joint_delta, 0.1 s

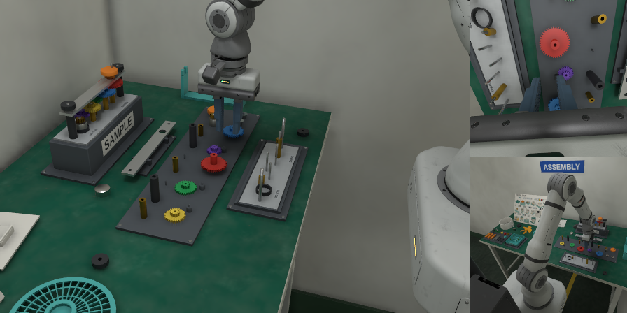R joints 17 33 113 0 34 75, 525 -140 78, 0 0 -100, 100 -3 0, 24. Torso joints 511. Base. Camera 307 709 568, 19 -82 -54, -97 -25 3

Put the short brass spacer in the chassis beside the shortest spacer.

R522546413498539479500 B500500500
